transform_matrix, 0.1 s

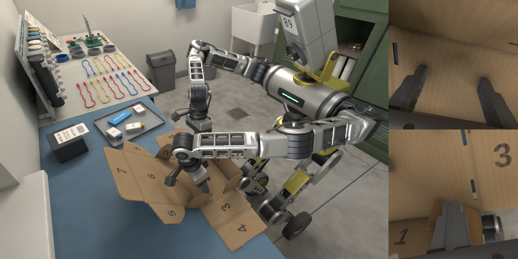R 460 -90 850, 11 17 -98, 1 -99 -17, 0. L 532 40 817, -26 0 -97, 0 -100 0, 64. Base. Camera 764 422 1428, -38 -67 -64, -86 51 -2
right matrix: 0.994 0.006 0.109 0.460 -0.013 -0.986 0.169 -0.090 0.108 -0.169 -0.980 0.850; gripper: 0.000
left matrix: 0.967 0.000 -0.256 0.532 0.000 -1.000 -0.001 0.040 -0.256 0.001 -0.967 0.817; gripper: 0.064
base: 0.000 0.000 0.000

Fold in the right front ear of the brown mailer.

right matrix: 0.998 -0.001 0.067 0.449 -0.011 -0.989 0.149 -0.070 0.066 -0.150 -0.987 0.836
left matrix: 0.967 -0.004 -0.256 0.533 -0.004 -1.000 0.001 0.041 -0.256 0.000 -0.967 0.805
